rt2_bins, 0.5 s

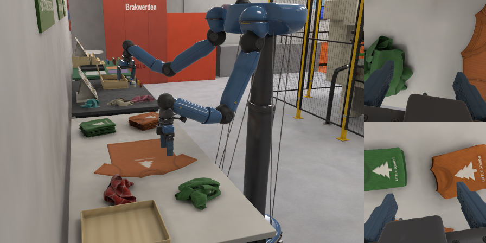R 561 -626 363, 8 -23 -97, -95 -31 0, 94. L 524 280 193, 0 0 -100, 0 -100 0, 94. Base. Camera 896 1680 800, -29 -91 -31, -95 30 0

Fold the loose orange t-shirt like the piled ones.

0 128 128 128 128 128 128 0 128 128 128 128 128 128 0 125 71 125
